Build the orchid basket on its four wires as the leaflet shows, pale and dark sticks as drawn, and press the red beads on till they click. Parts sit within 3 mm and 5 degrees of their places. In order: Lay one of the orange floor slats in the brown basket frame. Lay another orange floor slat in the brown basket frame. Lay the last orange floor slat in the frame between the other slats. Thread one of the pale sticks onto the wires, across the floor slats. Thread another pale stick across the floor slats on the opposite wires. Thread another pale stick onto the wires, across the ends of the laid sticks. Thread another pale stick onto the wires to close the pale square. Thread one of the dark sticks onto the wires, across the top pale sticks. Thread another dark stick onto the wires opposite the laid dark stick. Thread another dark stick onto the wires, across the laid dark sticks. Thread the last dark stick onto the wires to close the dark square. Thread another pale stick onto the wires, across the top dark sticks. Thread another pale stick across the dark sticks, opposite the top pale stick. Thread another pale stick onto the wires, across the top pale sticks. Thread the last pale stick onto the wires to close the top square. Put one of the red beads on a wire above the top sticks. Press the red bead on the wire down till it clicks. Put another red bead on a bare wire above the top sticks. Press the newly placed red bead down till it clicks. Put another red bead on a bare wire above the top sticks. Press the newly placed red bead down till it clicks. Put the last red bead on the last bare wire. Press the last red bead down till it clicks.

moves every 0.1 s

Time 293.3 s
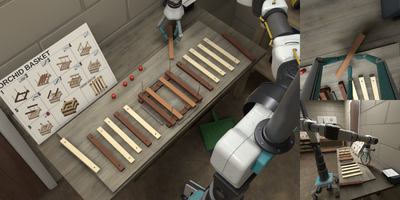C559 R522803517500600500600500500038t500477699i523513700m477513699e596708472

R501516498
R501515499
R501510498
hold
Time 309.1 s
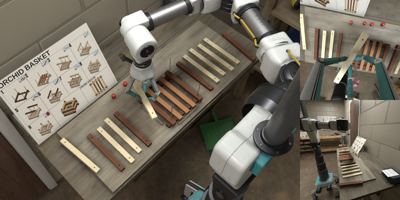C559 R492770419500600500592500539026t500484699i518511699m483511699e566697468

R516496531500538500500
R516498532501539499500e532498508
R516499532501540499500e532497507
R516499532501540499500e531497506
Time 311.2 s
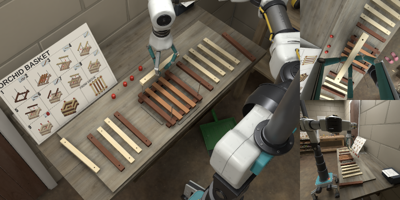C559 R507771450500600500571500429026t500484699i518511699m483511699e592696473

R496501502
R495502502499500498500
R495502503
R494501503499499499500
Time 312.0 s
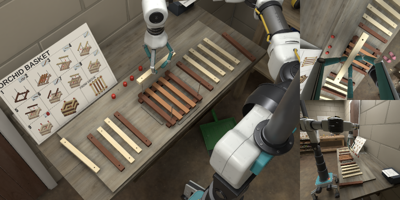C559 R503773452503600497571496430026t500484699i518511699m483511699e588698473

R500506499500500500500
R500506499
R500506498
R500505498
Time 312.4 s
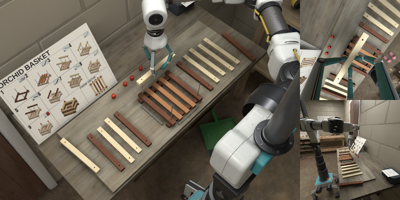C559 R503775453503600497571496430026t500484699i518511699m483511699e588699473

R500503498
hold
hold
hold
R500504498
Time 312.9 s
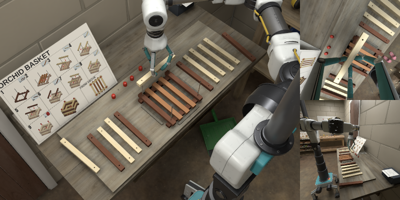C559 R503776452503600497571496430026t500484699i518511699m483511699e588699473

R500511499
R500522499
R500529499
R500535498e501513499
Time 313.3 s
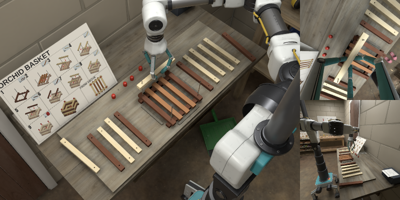C559 R504783453503600497571496430026t500484699i518511699m483511699e588702472

R500536498
R500534498
R500531498
R500523499
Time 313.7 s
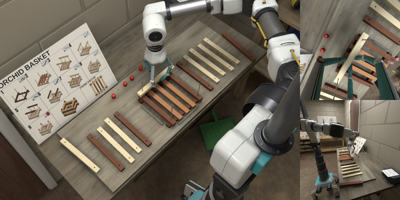C559 R503796452503600497571495430026t500484699i518511699m483511699e587707472

R500516499
R500507499
hold
hold
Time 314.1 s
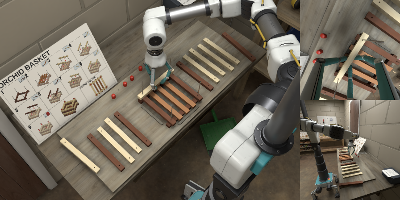C559 R503801452503600497571496430026t500484699i518511699m483511699e586709472

hold
Rt500508498i500499500m500499500
Rt500501500i500500501m500500501
Rt500499500i501500500m499500500
Rt500498500i501499500
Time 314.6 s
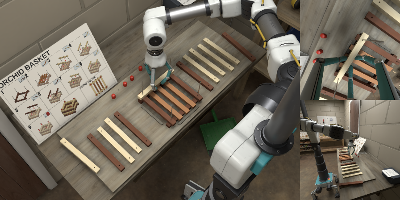C559 R503801452503600497571496430029t500482699i518513700m482513700e586709472

R501498497t500498499i502500499m498500499
R502497496t500498500i503501500m497501500
R502491496t500492500i506502500m494502500
R502483498500499500500t500493501i504501500m496501500
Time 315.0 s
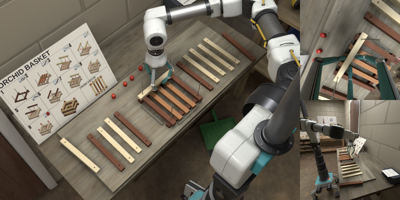C559 R504799452503600497571496430040t500475699i523514700m477514700e587709472

R503470500500495500500i502500500
R505458501500489500500
R511448504500480500500
R519445508500472501500
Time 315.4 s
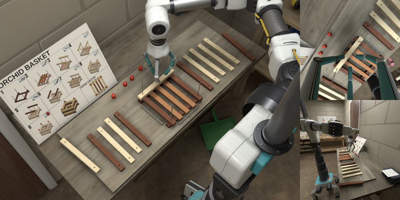C559 R507784453503600497582496443042t500473699i524514700m476514699e590703473

R531450515500467501500
R541459520500465501500e546480499
R551471526500464500500e557484496
R557483529500463500500
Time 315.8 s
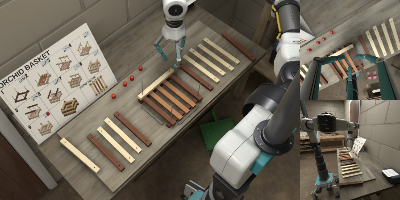C559 R522771462502600499599498484042t500473699i524514700m476514699e606696473

R560495530500462501500
R560505530500461501500
R554518527500462501500
R547530524500464500500
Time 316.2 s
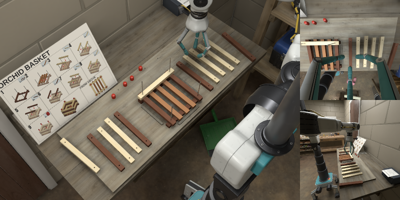C559 R542774473501600499595500530042t500473699i524514700m476514699e628696467

R537543519501464500500
R528552514501465501500e523507489
R518554508501471501500
R510550504500479501500
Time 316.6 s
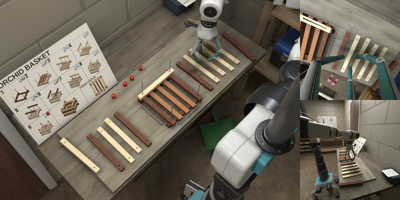C559 R552792478500600500576500565042t500473699i524514700m476514699e637699464

R504539501500488500500
R501527499500494500500
R500513499
hold
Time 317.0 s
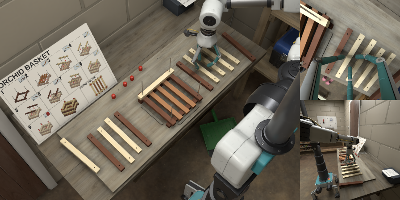C559 R553802479500600499571500571042t500473699i524514700m476514699e636702464

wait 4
R500498498
hold
hold
R500505498
R501511498
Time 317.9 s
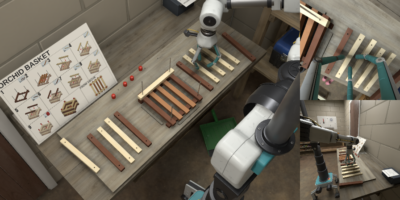C559 R553802479500600500571500571042t500473699i524514700m476514699e636702464

R501516498
R501516499
R501511499
R500505499
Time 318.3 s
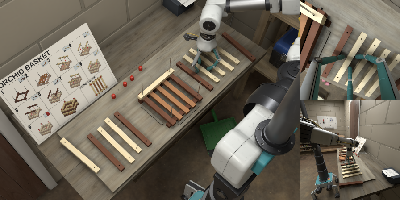C559 R553808479500600499571500571042t500473699i524514700m476514699e635704464

hold
hold
hold
R500498498t500508500i493496500m507496500
Rt500511499
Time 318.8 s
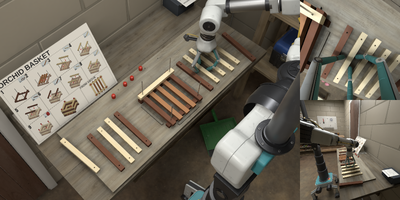C559 R553809479500600500571500571038t500475700i522513700m478513699e635704464

Rt500511498i495497500m505497500
Rt500512497
Rt500513496i498497499m502497500
Rt500514495i497495498m503494499
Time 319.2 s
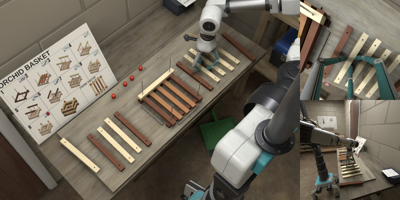C559 R553808478500600500571500571027t500485698i518513700m482513700e635704464

Rt500514495i497491498m504491499
Ri496488497m504487497
Ri495485497m505485497
Ri493485496m506485496
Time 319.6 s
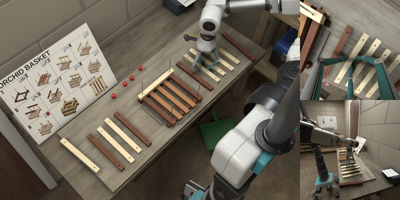C559 R553808478500600500571500571026t500485698i518512700m482512700e635704464

hold
hold
R500492498
R500484498501501500500
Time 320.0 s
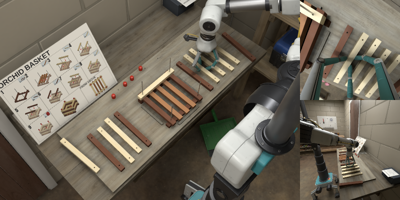C559 R553808478500600499571500571026t500483698i517511699m482511700e635704464

R500469499501506500500
R500457499500513500500
R499445498500523500500
R499439496500530500500
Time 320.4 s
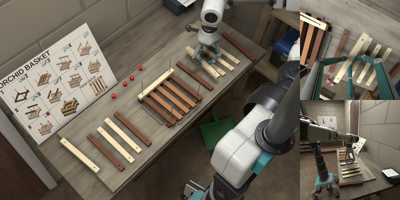C559 R553795479500600500580500560026t500483698i517511699m482511700e638700463

R497439489500533500500
R495444481500533500500
R490455470500533500500
R487466460499532499500e494492504
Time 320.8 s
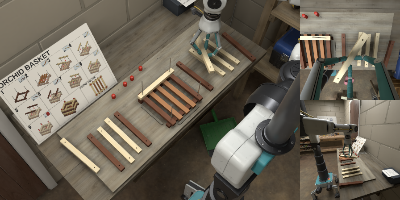C559 R551775473499600501597501522026t500483698i517511699m482511700e640697462

R483478449499534499500e487494507
R480487441500536499500e481495510
R479495435500538500500
R479498434500539500500
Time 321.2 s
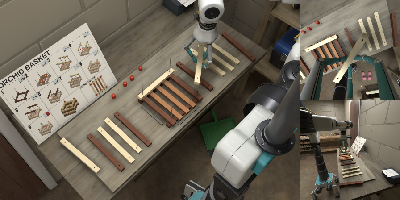C559 R545769453500600501598500479026t500483698i517511699m482511700e632695466

R479499434499539500500
R480499437499537500500
R482499443499531500500
R485500452499523500500
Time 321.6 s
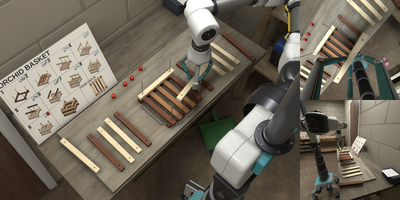C559 R538769431500600501579500439026t500483698i517511699m482511700e616696471

R489502465499513500500
R493504477499506500500
R497503488
hold
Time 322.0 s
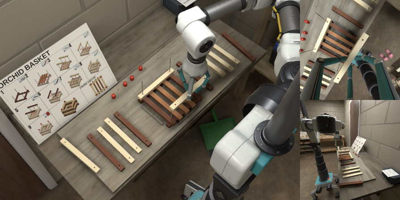C559 R535770422500600500571500430026t500483698i517511699m482511700e606697472

hold
hold
hold
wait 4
R499499499
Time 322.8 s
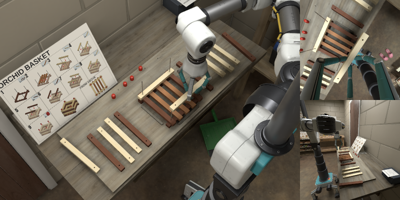C559 R535771421500600499571500430026t500483698i517511699m482511700e607697472

R497500501499500499500e505498500
R496501503e503499499
R495501504498500499500e504499499
R495502504498500498500
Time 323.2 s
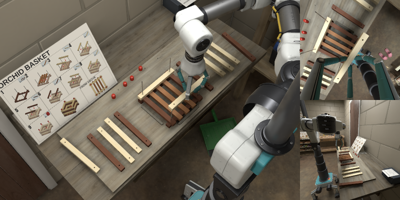C559 R533771423501600498571497430026t500483698i517511699m482511700e606697472

R495501504498500498500
R495501504498499499500
R497501502
R498502500
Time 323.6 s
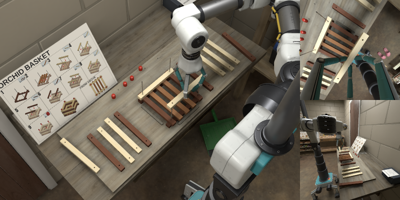C559 R532772424503600495572495430026t500483698i517511699m482511700e606697473

R499503498
R499505498
R500506498
R500506498
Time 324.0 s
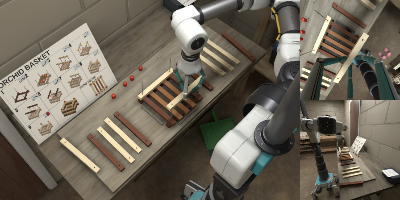C559 R532774424503600495572495431026t500483698i517511699m482511700e606698473

R500506498
R500506498
hold
hold
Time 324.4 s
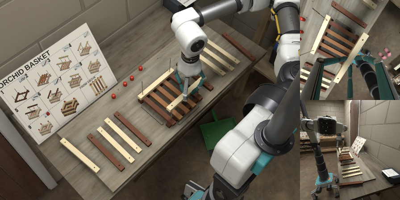C559 R532776424503600495572495430026t500483698i517511699m482511700e606699472

hold
R500505499
R500511499
R500522499
R500530498
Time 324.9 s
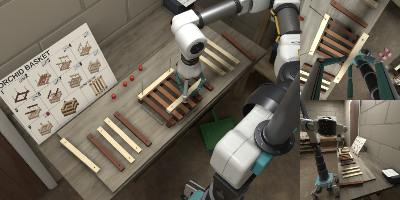C559 R532780424503600495572495431026t500483698i517511699m482511700e606701472

R500535498
R500536498
R500535499
R500531499e501511498
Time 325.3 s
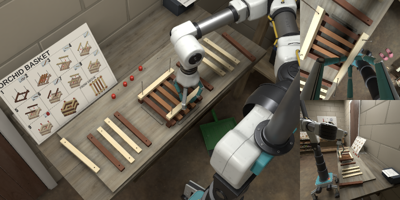C559 R532793424503600495572494431026t500483698i517511699m482510700e605707472

R500523499e500507498
R500515499
R500507498
hold
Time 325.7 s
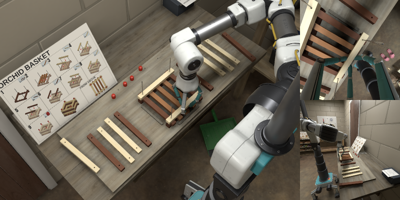C559 R532800424503600495572495430026t500483698i517511699m482510700e604709472

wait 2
Rt500512497i500499500m500499500
Rt500504499m501500500
Rt500499500i500499500m500499500
R500499498500500499500t500498500i501499500m499498500
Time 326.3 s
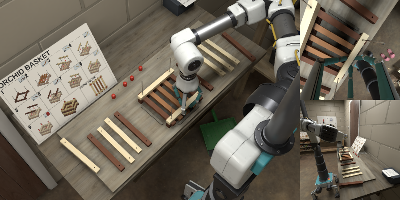C559 R532801424503600495572495430029t500482698i518513700m482512700e604709472

R501499497t500498500i502499500m498499500
R502497497t500498500i503500500m497500500
R502491497t500494500i505502500m494502500
R502481498500499500500t500493500m496502499
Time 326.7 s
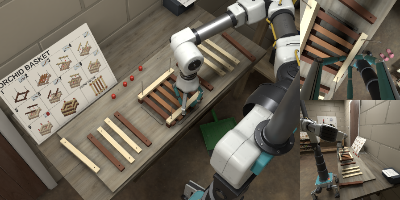C559 R533799424503600495572494431038t500476699i522514700m477513700e604709472

R501465500500495500500t500495501i502501500
R502451504501489501500
R505441512501479501500
R511438521500471501500
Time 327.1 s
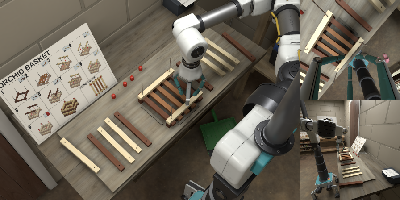C559 R534782427503600497583496444042t500473700i523514700m476514699e607702472

R517446535500467501500
R521458546500466501500e549479490
R526475556500466501500e553486486
R528490563501464501500
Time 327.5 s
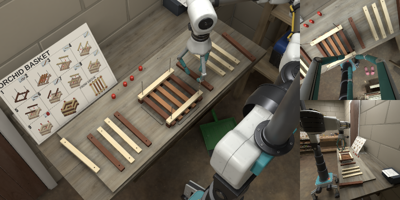C559 R542768445503600497598497483042t500473700i523514700m476514699e623695469

R530503566501463501500
R530512567501463501500
R529521565501463501500
R528529562501463501500
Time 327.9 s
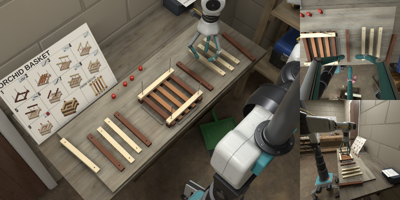C559 R552773469502600498596499528042t500473700i523514700m476514699e638696463

R525539555501463502500
R522548547501464502500
R516553534502469501500e505507497
R511553522502477501500e499507500
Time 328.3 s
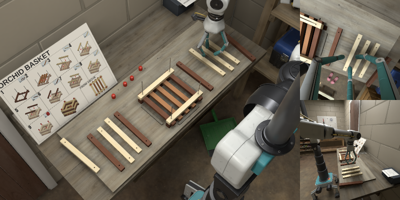C559 R559791486500600499576500565042t500473700i523514700m476514699e642699461

R505543509501486501500
R502530502
R500515499
R499505498501500500500
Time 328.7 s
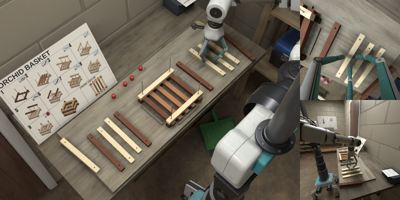C559 R560802488500600499571500571042t500473700i523514700m476514699e641701462

hold
hold
hold
R501505499
R501511499
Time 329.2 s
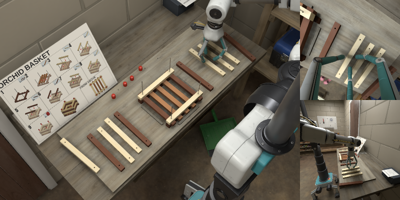C559 R560802488500600500571500571042t500473700i523514700m476514699e640701462

R502516499
R501516499
R501511498
hold
